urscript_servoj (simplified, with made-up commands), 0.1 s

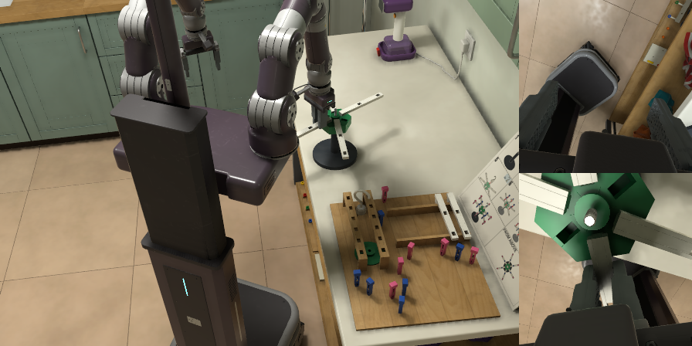R joints 2 27 29 110 -1 14 31, 385 -199 174, 0 0 -100, -53 -85 0, 17. L joints 5 17 22 107 0 34 35, 413 220 273, 0 0 -100, 64 -77 0, 94. Torso joints 829. Base. Camera -1031 -707 1363, 65 34 -68, 40 -91 -7
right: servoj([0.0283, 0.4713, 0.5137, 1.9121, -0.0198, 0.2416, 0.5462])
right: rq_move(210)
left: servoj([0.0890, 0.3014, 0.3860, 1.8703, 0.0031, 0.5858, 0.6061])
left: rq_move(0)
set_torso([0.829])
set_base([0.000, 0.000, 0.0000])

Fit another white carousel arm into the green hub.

right: servoj([0.0300, 0.4719, 0.5131, 1.9104, -0.0191, 0.2445, 0.5438])
right: rq_move(183)
set_base([0.000, 0.000, 0.0002])
